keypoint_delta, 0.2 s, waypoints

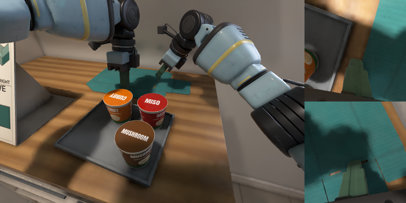R 28 240 486, -46 84 30, 42 -9 90, 0. L -90 242 376, -5 98 -19, 26 19 95, 0. Base. Head 3 38. Camera 1160, 0 62 79, 100 0 0

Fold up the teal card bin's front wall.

R493519505490494498496495505 L501523500498499491498497491 B500500500
